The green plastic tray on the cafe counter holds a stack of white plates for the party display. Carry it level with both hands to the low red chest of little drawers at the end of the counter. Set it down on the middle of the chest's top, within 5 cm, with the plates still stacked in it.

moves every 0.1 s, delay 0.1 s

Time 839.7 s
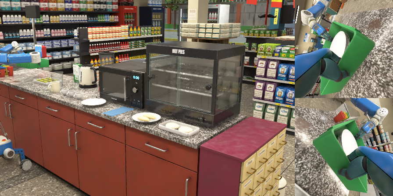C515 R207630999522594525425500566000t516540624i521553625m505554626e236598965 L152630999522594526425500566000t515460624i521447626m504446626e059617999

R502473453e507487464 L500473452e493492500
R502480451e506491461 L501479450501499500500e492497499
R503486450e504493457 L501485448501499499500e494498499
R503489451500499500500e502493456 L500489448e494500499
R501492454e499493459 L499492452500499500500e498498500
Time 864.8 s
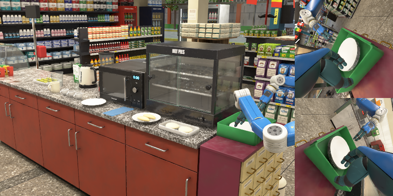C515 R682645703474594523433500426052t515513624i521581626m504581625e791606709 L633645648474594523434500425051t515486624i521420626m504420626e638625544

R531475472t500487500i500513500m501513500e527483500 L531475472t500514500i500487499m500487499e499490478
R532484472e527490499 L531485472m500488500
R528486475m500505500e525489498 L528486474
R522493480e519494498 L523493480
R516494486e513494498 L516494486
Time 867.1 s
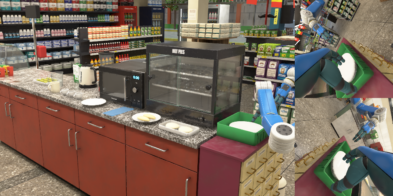C515 R698635687475594523433500426080t515499624i522594626m504594625e805599708 L650635633474594523433500425080t515501624i521406625m504406626e638621531

done
